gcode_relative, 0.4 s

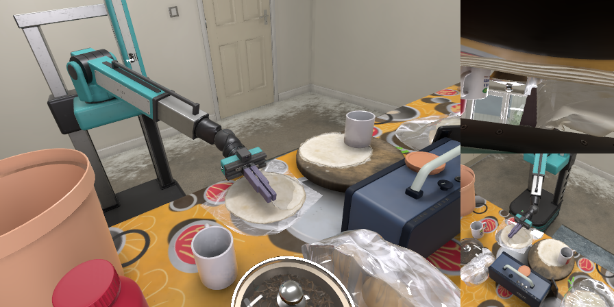R 865 279 794, 98 -5 -19, 5 100 0, 4. Camera 1330 -21 1246, -79 35 -50, 47 87 -12

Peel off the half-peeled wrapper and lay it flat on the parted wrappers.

G91 G1 X0.6 Y0.8 Z-11.8 A0.0 B0.7 C0.0 S0.0
